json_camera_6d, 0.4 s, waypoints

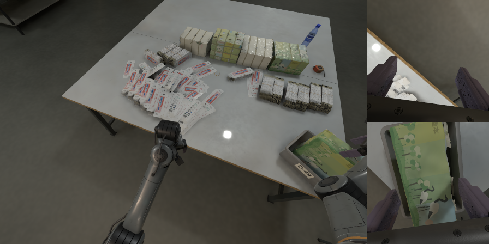R 757 117 687, -10 37 93, 81 -51 29, 94. L -49 136 688, 0 51 86, -97 20 -12, 94. Base. Camera 914, 0 -51 -86
{"right": {"position": [0.757, 0.117, 0.687], "rotation": [-0.582, -0.775, 0.247, 0.808, -0.515, 0.288], "gripper": 0.094}, "left": {"position": [-0.049, 0.136, 0.688], "rotation": [0.227, 0.839, -0.494, -0.974, 0.196, -0.115], "gripper": 0.094}, "base": [0.000, 0.000, 0.000]}

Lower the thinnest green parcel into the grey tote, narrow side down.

{"right": {"position": [0.762, 0.100, 0.644], "rotation": [-0.581, -0.776, 0.245, 0.808, -0.513, 0.291], "gripper": 0.094}, "left": {"position": [-0.049, 0.136, 0.688], "rotation": [0.227, 0.839, -0.494, -0.974, 0.196, -0.115], "gripper": 0.094}, "base": [0.000, 0.000, 0.000]}
